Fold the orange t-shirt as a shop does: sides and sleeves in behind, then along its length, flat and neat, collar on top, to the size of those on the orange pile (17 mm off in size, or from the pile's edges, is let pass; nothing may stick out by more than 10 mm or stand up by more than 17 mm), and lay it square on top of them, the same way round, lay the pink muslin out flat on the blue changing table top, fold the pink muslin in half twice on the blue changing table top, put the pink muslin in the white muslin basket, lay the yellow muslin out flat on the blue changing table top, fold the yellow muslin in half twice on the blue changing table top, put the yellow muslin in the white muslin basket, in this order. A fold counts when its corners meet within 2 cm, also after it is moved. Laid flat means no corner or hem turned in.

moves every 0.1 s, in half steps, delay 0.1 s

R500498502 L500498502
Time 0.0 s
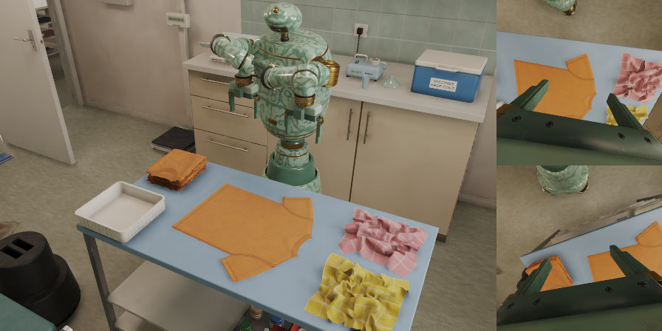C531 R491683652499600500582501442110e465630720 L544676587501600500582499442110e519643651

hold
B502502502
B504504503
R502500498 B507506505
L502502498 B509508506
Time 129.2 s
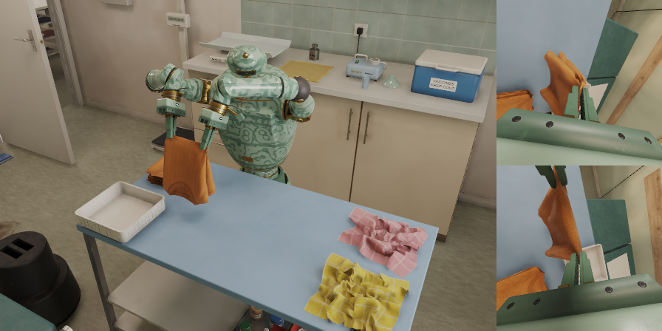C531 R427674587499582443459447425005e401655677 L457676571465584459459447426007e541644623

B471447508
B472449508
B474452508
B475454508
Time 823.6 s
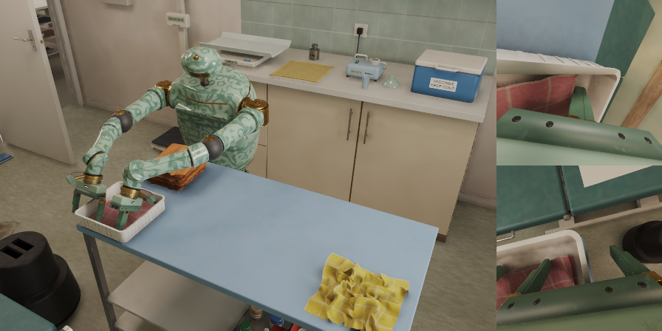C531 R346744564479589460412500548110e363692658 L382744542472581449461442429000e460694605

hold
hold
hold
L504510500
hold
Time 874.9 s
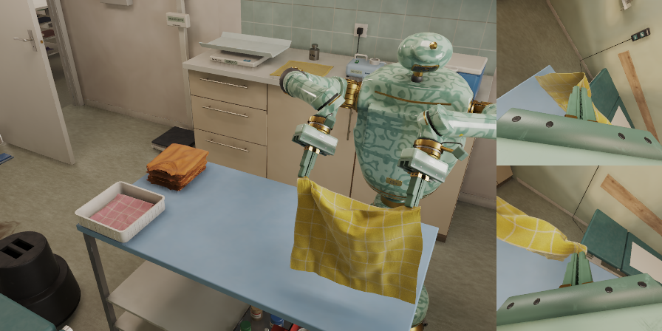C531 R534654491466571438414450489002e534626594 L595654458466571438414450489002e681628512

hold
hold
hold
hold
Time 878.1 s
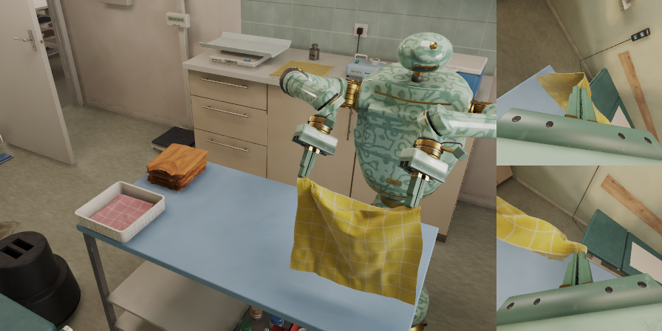C531 R534654491466571438414450489002e534626594 L595654458466571438414450489002e681628512

R488512518 L496516516500500498500
R484518524 L494522522
R484520526 L494522524502500498500
R486522524502500500500 L498524524
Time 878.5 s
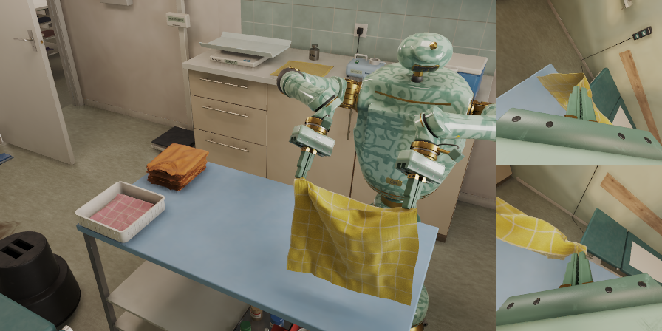C531 R532657494466571438414450489002e531627597 L594658460467571438414451489002e681629511

R490524524 L500526524502502500500
R494528526502500498500 L502530524504500498500
R498530526504500496500 L506532526504500498500
R502534528506500496500 L508534530504500498500
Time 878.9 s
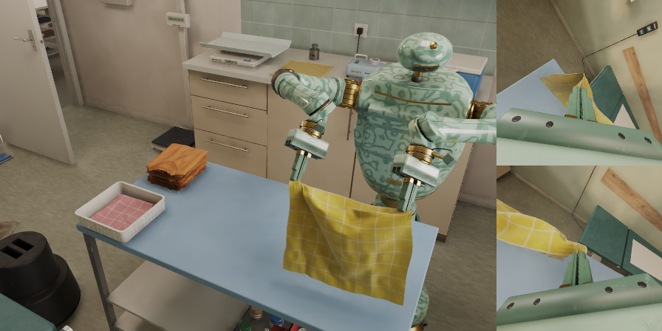C531 R529662499467572439414450489002e527629602 L593663465468573440413452488002e682631511

R506536530506500498500 L512536528506500498500
R512538534506500498500 L514536530506500496500
R514540536506500498500 L514538532506500496500
R514540536506500496500 L516538534506500496500
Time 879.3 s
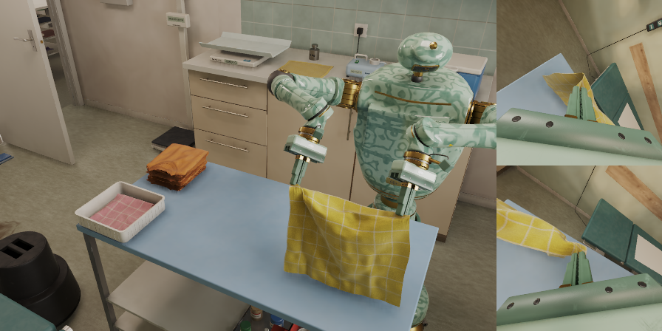C531 R530670505468575442413453487002e524632606 L595671471469575442412454487002e684633509

R514540536506500496500 L516538536508500496500
R516540538508500496500 L518538536508500496500
R518540540508500496500 L520538538508500496500
R520540540510500496500 L520538540508500496500
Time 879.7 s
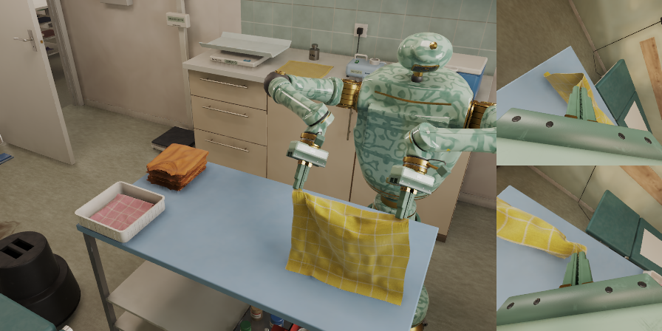C531 R533679513470578445412456484002e521634610 L599680479471579446411457484002e687635508

R522540540510500494500 L522540540510500494500e508504498
R524542542510502494500 L522542542510500494500
R524542544510500494500 L524540542510500494500
R524540546510500496500 L526540542510500494500
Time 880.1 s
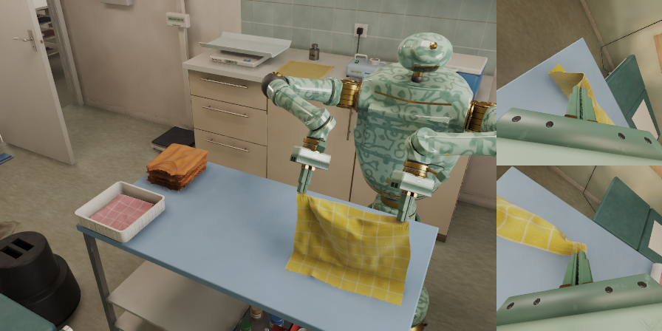C531 R538689522473583452410461482002e518637613 L604690488474584452410462481002e690638507

R526542546510500496500 L526540544510500494500
R528542544510500494500 L524542544510500494500
R526542544510500494500 L526542544508500494500
R526542546510500494500 L526540544508500496500
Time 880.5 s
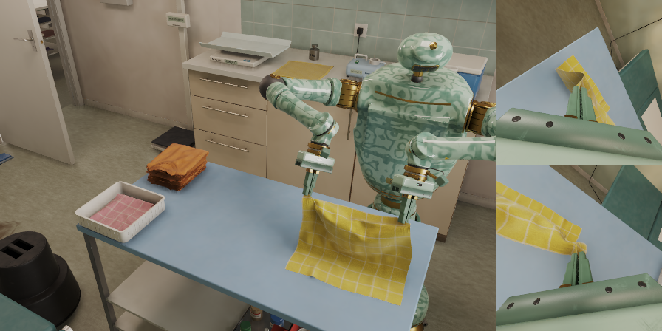C531 R544698532477587457409465479002e517640616 L609699497478588458408467479002e692641507

R528542546510500496500 L526540544510500496500
R526542546510500496500 L526542544512500494500
R524542544510500494500 L524542542510500494500
R524542544510500494500e496512506 L524542542510500494500
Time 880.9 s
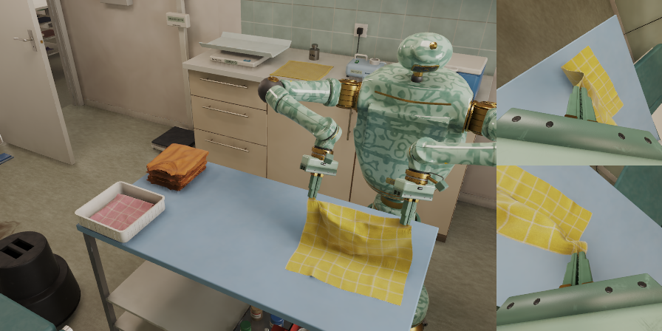C531 R549707541480591464407470477002e516644617 L614708507481591464407471477002e693645506

R524542544510500494500e496510506 L524540542510500494500
R524542544512500494500 L524540542512500494500
R524542542512500494500 L522540540512500494500
R522540540510500494500 L522540538510500494500
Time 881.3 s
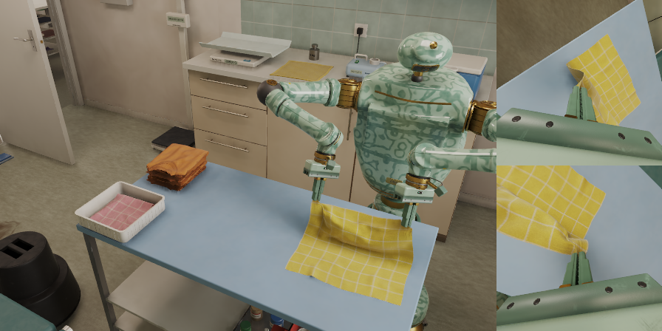C531 R554716551483594471406476475002e515647618 L619716515484595471406477475002e694650505

R522540540510500494500 L522540538510500494500
R522538540510500494500 L522536538510500494500
R522536538510500494500 L522536538510500494500
R520536536510500494500 L520536536510500494500
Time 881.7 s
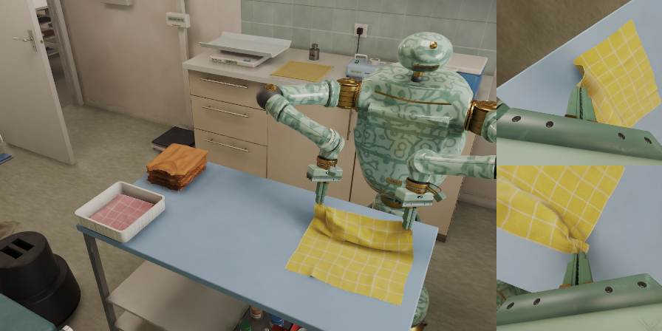C531 R558724558487596477406481473002e515650618 L623724522488597477405482473002e694654505

R520534536510500494500 L518534534510500494500e496518500
R520534534510500494500 L518532532508500496500e498516500
R520530532508500494500 L520530532508500496500
R520530532508500496500 L520530530510500494500
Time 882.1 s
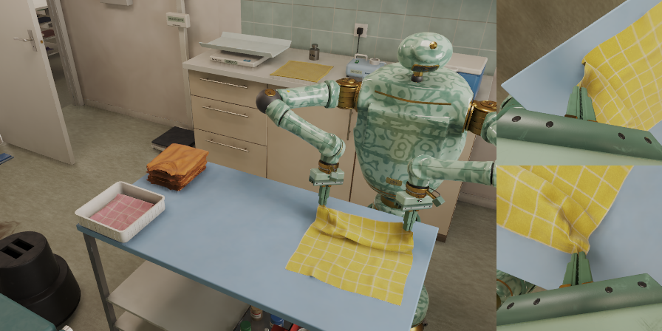C531 R562732565491598484405487473002e514654618 L627731530492598484405487472002e693659505

R518528530510500496500 L518528528510500494500
R516526528510500494500 L516526526510500496500
R516524526510500494500 L516524526508500496500
R516522524508500494500 L516522524508500494500
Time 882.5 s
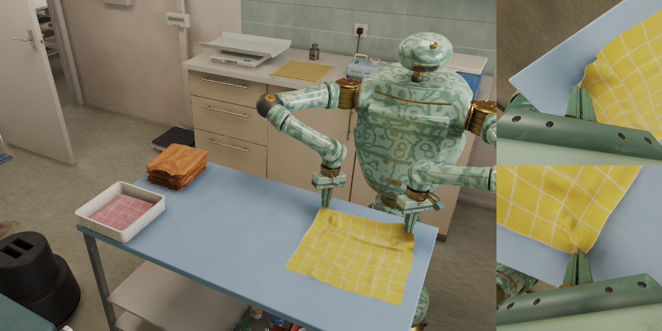C531 R566738572494599491404492472002e515658618 L631738536495599491404493472002e694663505

R514522524508500496500 L514520522508500494500
R512520522510500494500 L512518520510500494500
R512516520510500494500 L510518518510500496500
R508510512506500496500 L506510512506500498500
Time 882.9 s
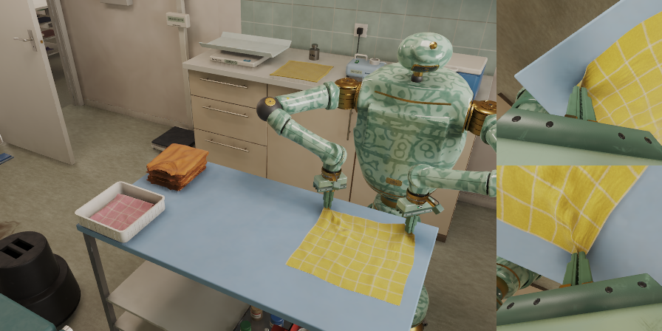C531 R569743577498600497404497472002e515661617 L634742540499600497404499471002e694667506

hold
hold
hold
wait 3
R506500496e504494488 L508502502
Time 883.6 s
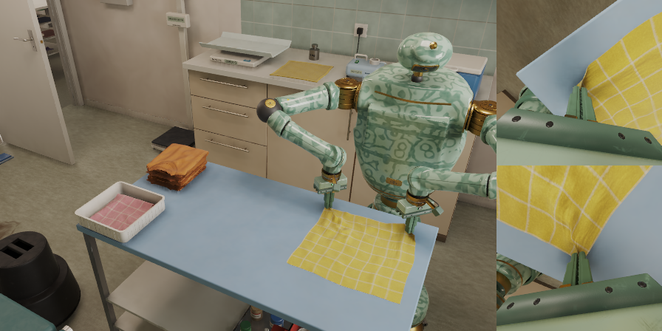C531 R570744578500600500404500472002e515662617 L635743542500600500404500471002e694668506

R510502492 L514506502
R514502490500498500500 L518506502502500500500
R512504490 L516506502
R508504494 L512506502
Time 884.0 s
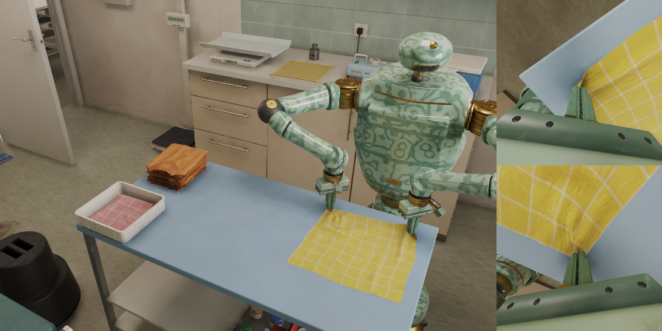C531 R572745577500600500404500471002e516662614 L637744542500600500404500471002e696669506

R504502498
hold
L502500500
hold
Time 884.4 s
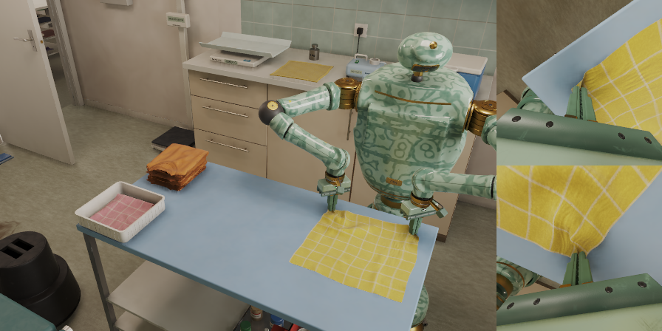C531 R573745576500600500404500471002e517663613 L638745542500600501404500471002e698669506

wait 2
R500500502
R500502502 L500500502
L500502502
R502502500 L500504500
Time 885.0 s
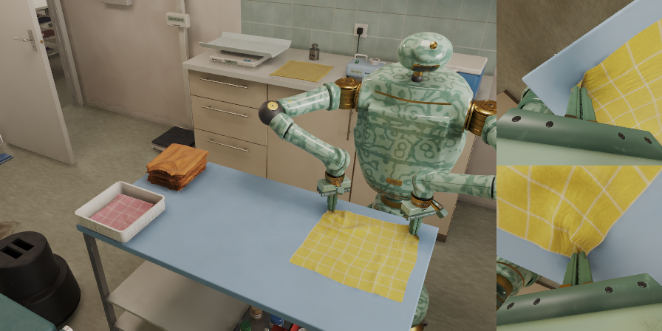C531 R573746576500600500404500471002e517663613 L638746542500600501404500471002e698670506

R502504500 L500504500
hold
R500502500 L502504502
R500504500
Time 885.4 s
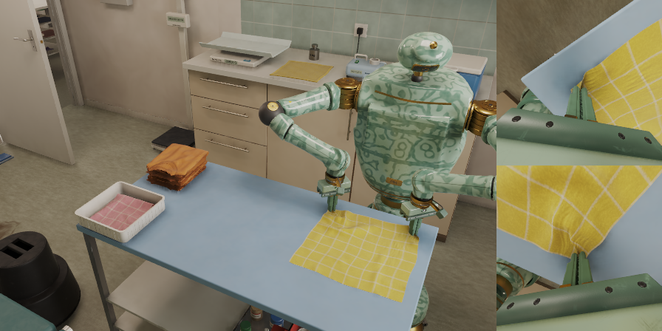C531 R573746576500600500404500471002e517663612 L638746542500600501404500471002e698670506

hold
R500502500 L500502500
hold
hold
hold
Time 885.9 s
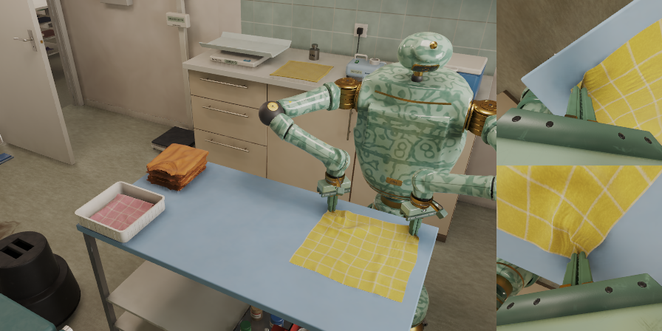C531 R573746576500600500404500471002e517663612 L638746542500600501404500471002e698670506

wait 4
R500502502500500500510 L502504502500500500510
R498502504500500500508 L504504502500500500507
R498502506500500500505 L508502502500500500503
R498502510 L510502504
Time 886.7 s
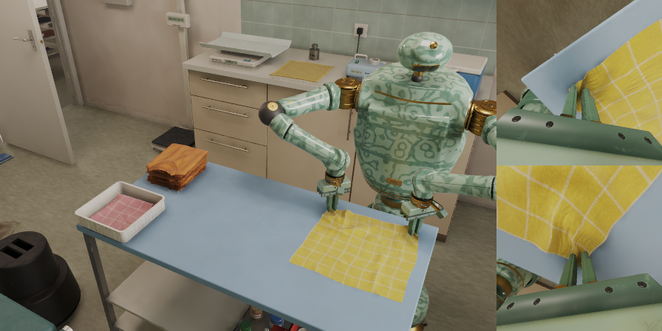C531 R573746576500600500404500471010e517663613 L639746542500600500404500471010e698670506

R498502510500500500515 L508502504500500498506
R498502510 L508502502
R496502510500502500507 L508502502500500500506
R496502510 L510504502
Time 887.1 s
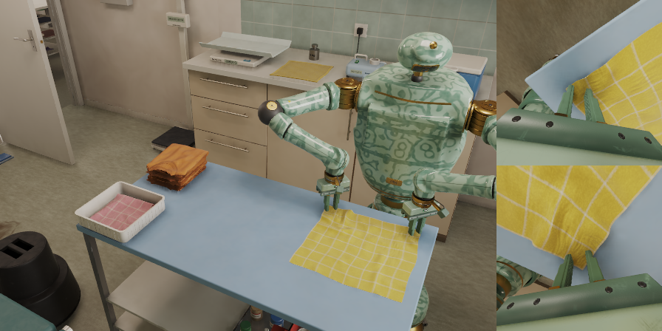C531 R572746578500600499404500471031e516663614 L640746543501600500404501472027e699670506

R498502510502500500507 L508502502500500500504
R498502508 L508502504
R498502508 L506502502
L506504502
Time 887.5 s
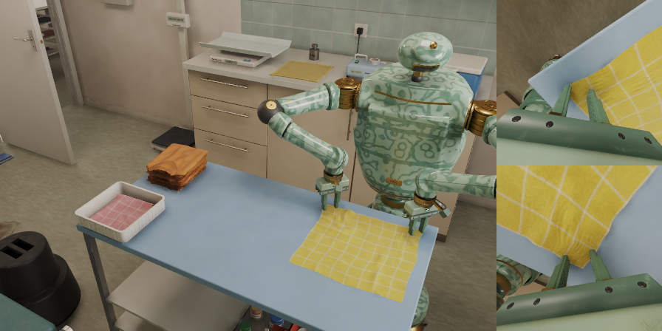C531 R572746579500600500404500471038e516663615 L641746543500600500404500472031e700670506

hold
hold
R500492502 L502492502
R500482502500500500497 L502482502500498498500
R498472498500496500500 L500472496500494500500
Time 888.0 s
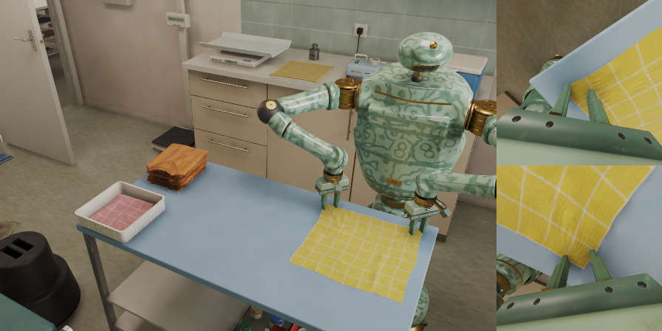C531 R572746580500600500404500471038e515663616 L642746543500600500404500472031e700670506

R496468492500490500500 L496468492500488500503
R492464484500486500500 L494464484500484500500
R488464478500484500500 L490464474500482500500
R486474472500480500500 L488474468500482500500
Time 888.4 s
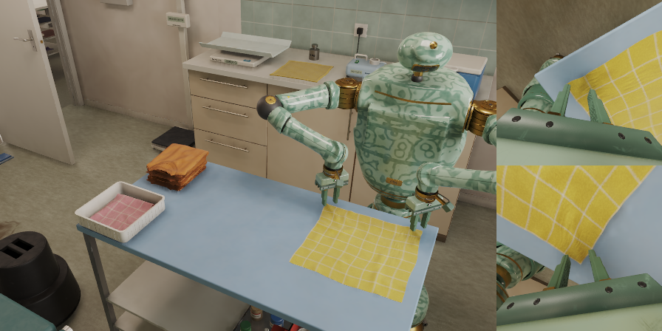C531 R570738577500600500407500463035e515657617 L641738540500600500407500463034e702665506

R484484468500478500500 L486486466500478500500
R480490462500474500500 L484492462500474500500
R478494458500472500500 L482496458500472500500
R476498456500470500500 L480498452500472500500
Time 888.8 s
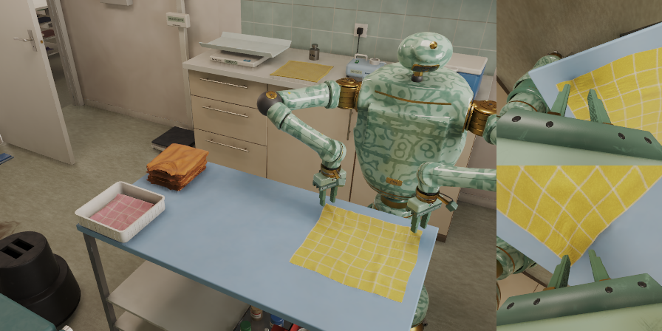C531 R567735571500600500413500450035e515654615 L638735534500600500414500449034e703665506

R476498452500470500500 L478498450500470500500
R474498450500470500500 L478498450500470500500
R474498450498472500500 L478498450500470500500
R476498456498472500500 L480500454498472500500
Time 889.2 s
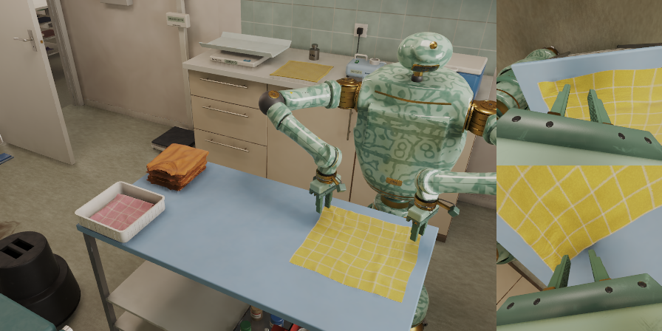C531 R561735559500600501428501430035e517652610 L633735522501600501428501430034e702665506

R478498460498472500500 L480498456498474500500
R480500466500476500500 L482500462500476500500
R482504468500480502500 L486504468500480500500
R486514474498484502500 L488514474498484500500
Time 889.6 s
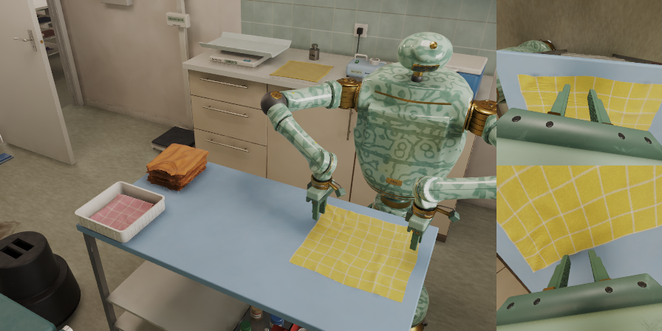C531 R557735552500600501441501419035e519652607 L630735514501600501442501419034e700666506

R488522480498486500500 L490520478498486500500
R490524484500490500500 L492524482500488500500
R494520488500492500500 L494520486500492502500
R496512492 L498514492
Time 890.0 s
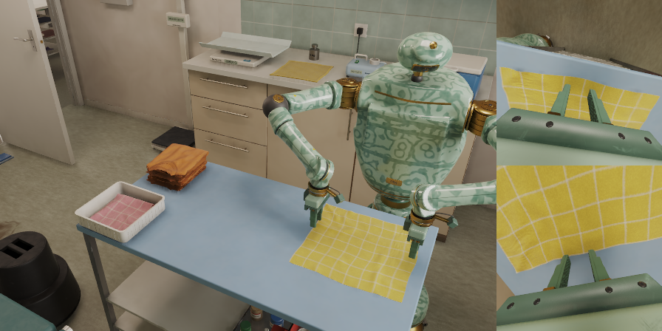C531 R554739547500600500450500413035e520654604 L627739509501600501451501413034e697669506

L500504498498498500500e498496498
hold
hold
hold
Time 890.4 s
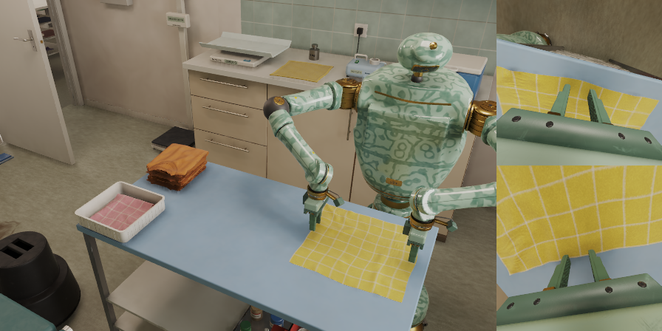C531 R554740546500600500452500412035e521655603 L627741507501600500453500412034e697669506

hold
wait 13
R500508500500504500500e504500494 L498508498
R500518498500510500500 L496516496500500502500
R500520498 L496518498
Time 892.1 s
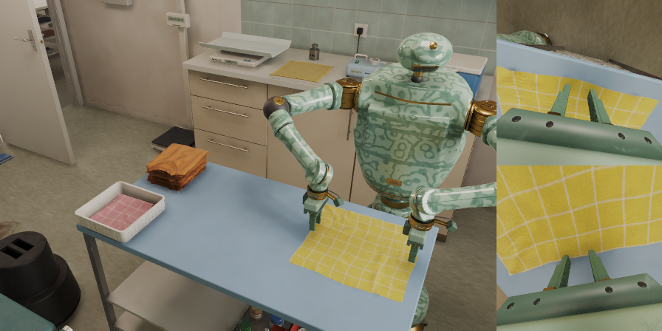C531 R554741546500600500451500413035e521655603 L627741507501600500453500412034e697669506

R500518500 L500514500
R500512502 L500510500
R500506502 L500506500
R500502500 L500502502
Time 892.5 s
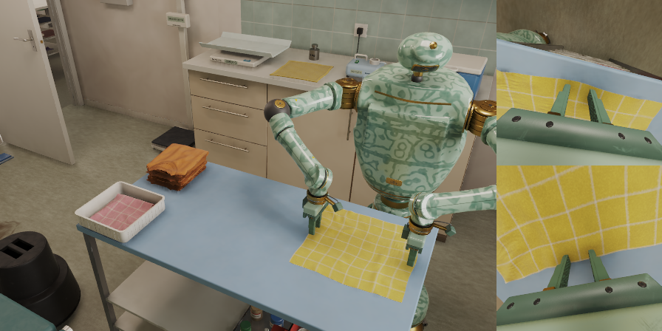C531 R554745546500600500448500415035e521657602 L626745507500600500453500412034e696671507

hold
hold
L502500500
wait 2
R500500502 L500500502
R500502502 L500502502
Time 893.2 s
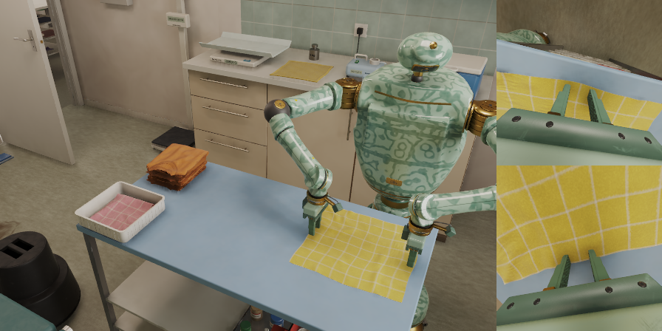C531 R553745546500600500448500414035e521657602 L626745507500600500453500412034e696672507

R500504500 L500506500
R500506500 L500506500
R500506500 L500506500
R500506502 L500506502
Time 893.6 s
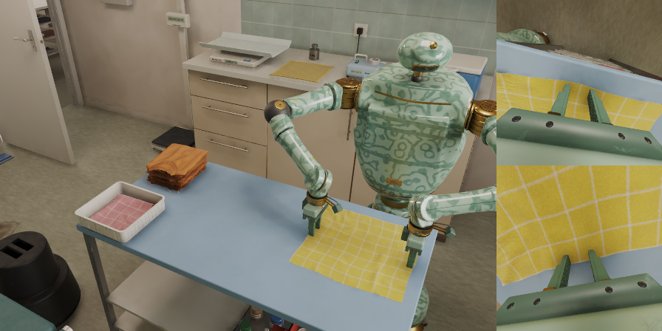C531 R553746546500600500448500415035e522658602 L626746507500600500453500412034e696672507

R500506500500502500500
hold
R500506502500500500500
hold
hold
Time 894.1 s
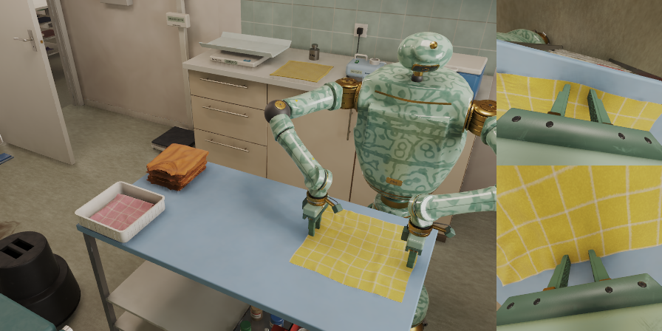C531 R553746546500600500448500415035e522658602 L626746507500600500453500412034e696672507

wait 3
R500506500502500498500
hold
R500504502500500500500
hold
hold
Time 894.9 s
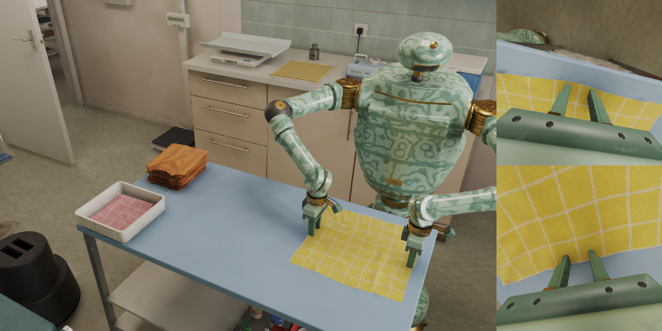C531 R553746546500600500448500415035e521658602 L626746507500600500453500412034e696672507

hold
R500506500502500500493 L500506502500500500495
hold
hold
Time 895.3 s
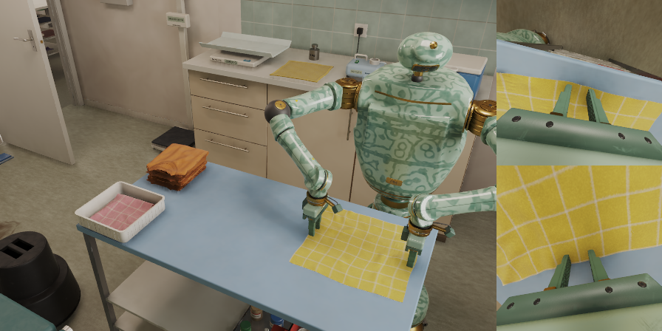C531 R553746545500600500448500415028e522658602 L626746507500600499453499412029e696672507

L500506500
R502506502500500498495 L500506500502500500494
hold
hold
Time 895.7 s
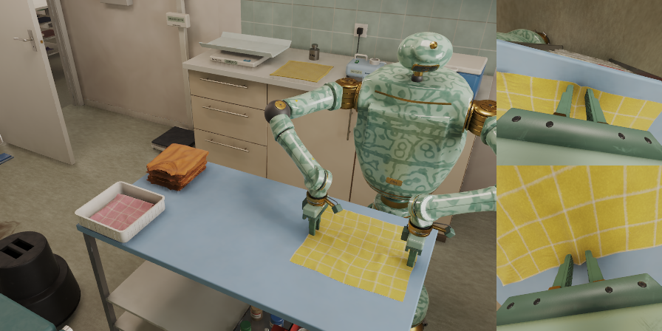C531 R553746545500600500448500415024e522658602 L626746507500600500453500412023e696672507

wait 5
R500504502502500500495 L500506500500502500495
hold
R500506502
hold
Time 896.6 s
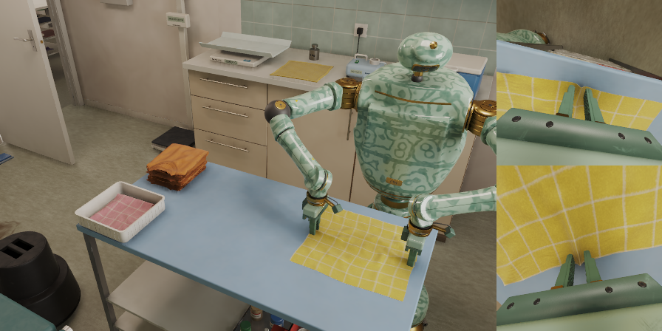C531 R553746545500600501448501415019e522658601 L626746507500600500452500412019e696672507

R500506502500500500494 L502504502500500500495
L502506502
L500506500
hold
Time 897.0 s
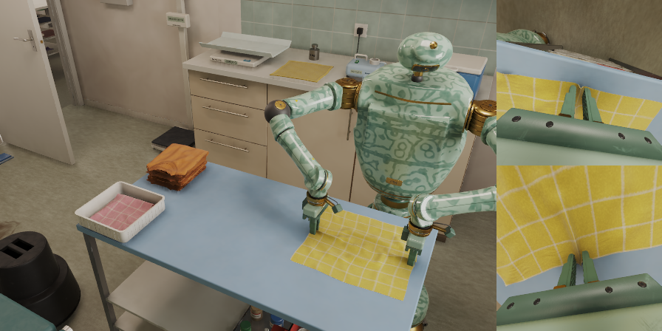C531 R553746545500600500448500415013e522658602 L626746507499600500452500412014e696672507

R500506502500500498496 L500506500500500500496
hold
R500506502502500500500 L500506500500500500497
hold
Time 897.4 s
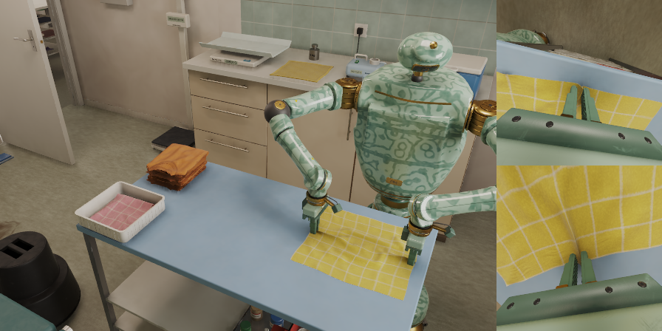C531 R553746545501600500448500415009e521658602 L626746507499600500452500412004e696672507

R500506502500500500497 L502506500500500500504
hold
R500506502500500500505
hold
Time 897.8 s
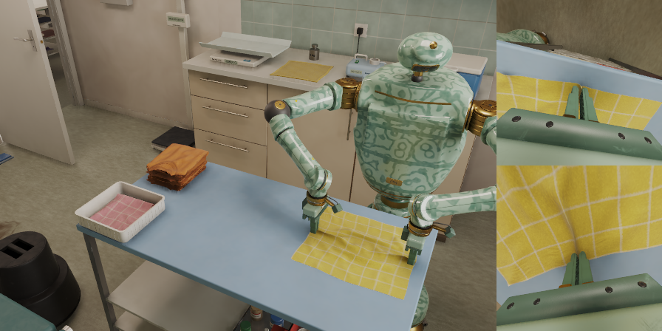C531 R553746545500600500448500415002e521658602 L626746507499600500452499412005e696672507

R500506502502500500497 L500506500502498498497
hold
L500506500500500500500
hold
